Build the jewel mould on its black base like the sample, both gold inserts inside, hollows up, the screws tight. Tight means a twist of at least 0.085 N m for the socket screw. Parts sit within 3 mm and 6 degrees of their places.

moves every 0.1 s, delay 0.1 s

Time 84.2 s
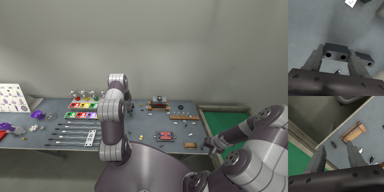C549 R607687291500600501416499554050e595562279 L470700369499600500471500596058e471577341

L550478471500506500500
L552480469499506499500
L553482469499506499500
L553483469499506499500
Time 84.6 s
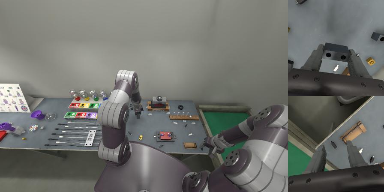C549 R607687291500600501416499554050e595562279 L487693359499600501478499597058e482570334

L553483469499506499500
L554484469499506499500
L554486469499506499500
L554488469499506499500
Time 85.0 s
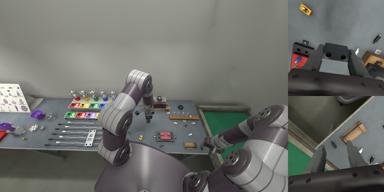C549 R607687291500600501416499554050e595562279 L512685345498600500487499599058e499563321

L555489469499506499500
L555491469499506499500
L555494469499506499500
L555499468499506499500
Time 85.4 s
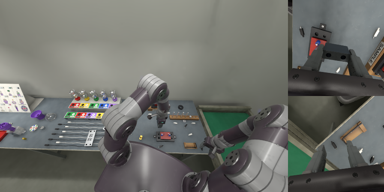C549 R606687291500600501416499554050e595562279 L535682333498600500496500600058e511563311

L553504469500505499500
L544512474500504499500
L533519481499504498500
L518528489
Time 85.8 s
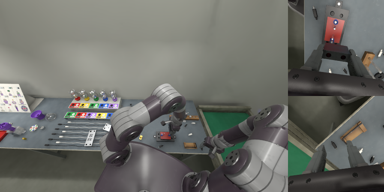C549 R606687292500600501416499554050e594562279 L554685322498600500502500600058e523570304

L506533496
L501531499
L499523500
L499512500
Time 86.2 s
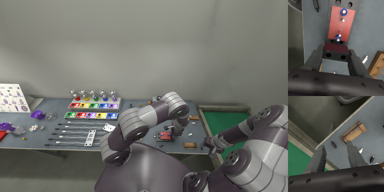C549 R606687292500600501416499554050e594561279 L558696320499600499504501600058e527578305

hold
hold
hold
L499499500
L498501501
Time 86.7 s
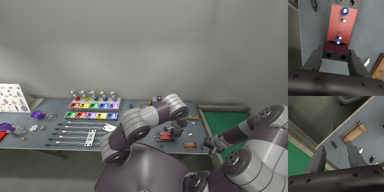C549 R606687292500600501416499554050e594562279 L558700320500600500504501600058e528580306

L498502501500499500500
L498504500
L499504499
L498504499
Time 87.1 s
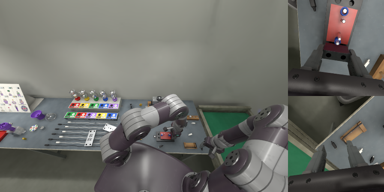C549 R606687292500600501416499554050e594562279 L558702320499600499503501600058e528582306

L499504499
L499504500
L499504500
L498504500
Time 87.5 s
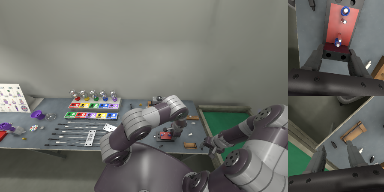C549 R606687292500600501416499554050e594562279 L558704320499600499503501600058e529584307

L499504499
L499503499
L499503500
L499504500
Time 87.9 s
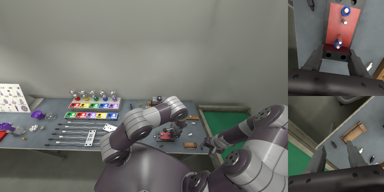C549 R606687292500600501416499554050e594562279 L557706320499600499503501600058e530585307

L499504499
L498504499
L498504500
L499499499
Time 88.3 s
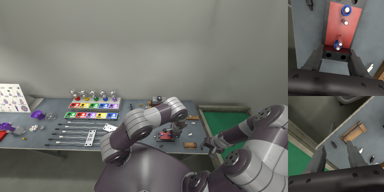C549 R606687292500600501416499554050e594562279 L558707321500600500503500600058e530587307

hold
L499499500
hold
hold
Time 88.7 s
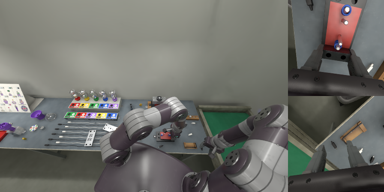C549 R606687292500600501416499554050e594562279 L558707320500600499503501600058e530587307

hold
hold
L499500500
hold
hold
L499499500
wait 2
L499499499
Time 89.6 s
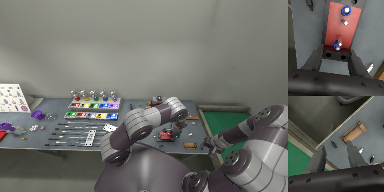C549 R606687292500600501416499554050e594562279 L557707320499600499503501600058e530587307

L499499499500500500526
hold
hold
hold
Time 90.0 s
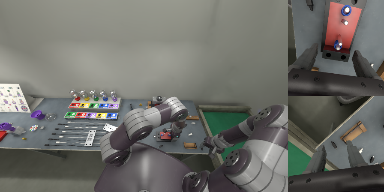C549 R606687292500600501416499554050e594562279 L558707320499600499503501600084e530587307

L499496500
L499487500
L498477500
L497468500
L492465504
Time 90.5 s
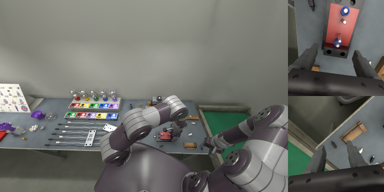C549 R606687291499600501416499554050e594562279 L557701320499600500503501600084e527580306

L481468514500499500500
L469475525500497500500
L457482535500496500500
L450489540500496501500
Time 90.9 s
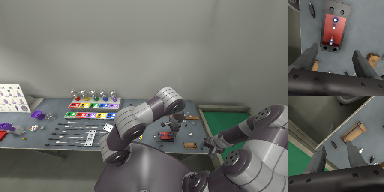C549 R606687292499600501416499554050e594562279 L549689328500600500500500600084e517569311

L447494541500496501500
L448498541501496501500
L448500542501496501500
L447502541501496501500
